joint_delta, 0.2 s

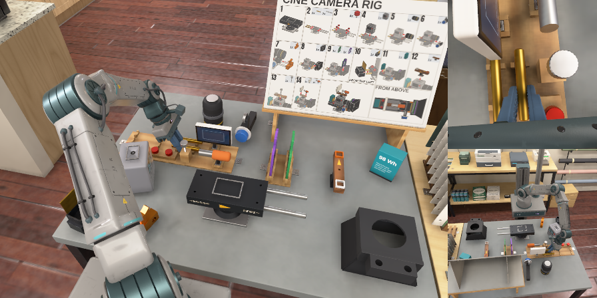R joints -43 56 -34 81 6 57 107, 617 145 24, 0 -40 -92, -100 0 0, 14. Torso joints 579. Base. Camera -112 -196 795, 68 18 -71, 23 -97 -2

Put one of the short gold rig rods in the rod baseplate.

R498487496500496512498486 B500500500
